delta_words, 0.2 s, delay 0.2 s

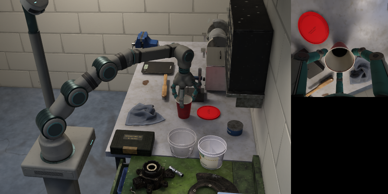R 158 1124 1700, 0 100 0, -97 0 -25, 86, tips 0 -52 179, 46 27 179, -46 27 179. Camera 1236, -3 54 84, 100 5 0

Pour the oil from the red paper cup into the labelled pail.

R right 0 close 18t500507499i494497499m506496499
